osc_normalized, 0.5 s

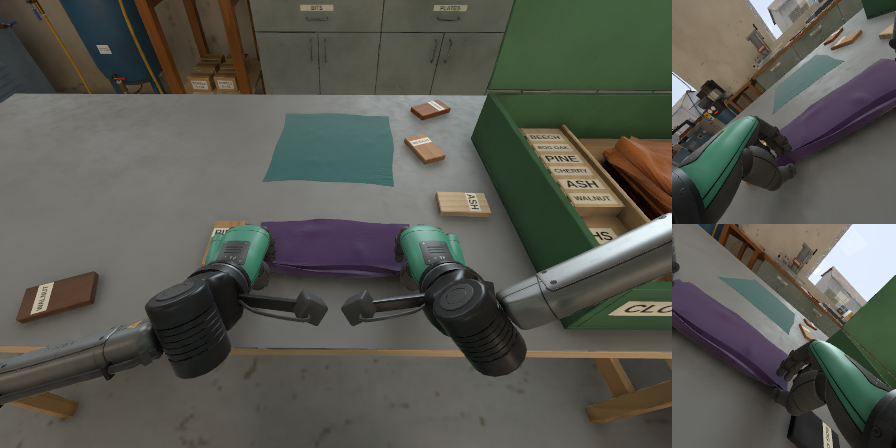R 432 -109 825, 31 -1 -95, 95 0 31, 18, tips 15 30 124, 21 64 126, 4 64 126, -13 64 123, -29 66 110. L 433 111 825, 31 1 -95, -95 0 -31, 19, tips 15 -31 124, 22 -64 127, 4 -65 127, -13 -63 123, -29 -66 110. Base. Head 0 38. Camera 168 0 1233, 66 0 -76, 0 -100 0

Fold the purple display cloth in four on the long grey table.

[-0.038, -0.001, 0.012, 0.000, 0.062, 0.004, 0.23, 0.000, -0.007, -0.002, 0.002, 0.008, -0.002, 0.000, 0.030, 0.000, -0.001, 0.019, -0.004, 0.004, 0.014, -0.001, -0.040, -0.001, 0.010, 0.001, 0.057, 0.000, 0.24, 0.001, 0.007, -0.002, -0.003, -0.009, -0.007, 0.000, 0.005, -0.008, 0.006, -0.009, -0.006, 0.003, -0.021, -0.005, 0.000, 0.000, 0.000, 0.000, 0.000]
